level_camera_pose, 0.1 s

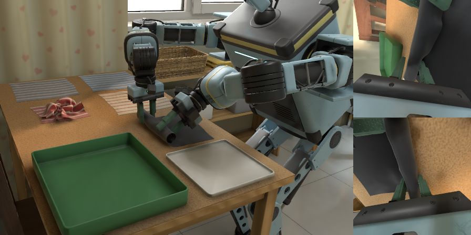R -76 480 1089, 6 100 3, -85 6 -52, 30. L -15 475 987, -70 56 -43, 48 83 29, 35. Base. Camera 506, 2 40 92, 100 -5 0
R481620522506600503415506448030 L496619497430556457548583529035 B500500500

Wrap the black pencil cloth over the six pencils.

R481620522506600503415507448028 L496618497430556457548583529041
